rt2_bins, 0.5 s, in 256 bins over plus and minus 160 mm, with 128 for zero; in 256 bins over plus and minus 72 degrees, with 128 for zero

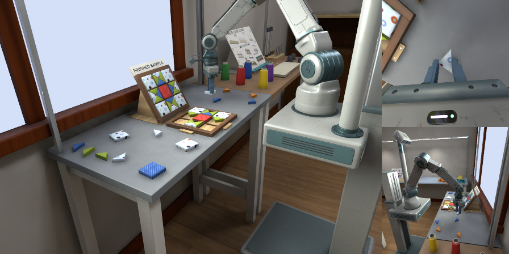R 536 -12 908, 0 0 -100, 75 -66 0, 27. Base. Camera -170 1061 1300, 56 -72 -41, -80 -60 -4

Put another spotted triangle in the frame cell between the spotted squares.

0 74 210 125 128 128 66 255 128 128 128
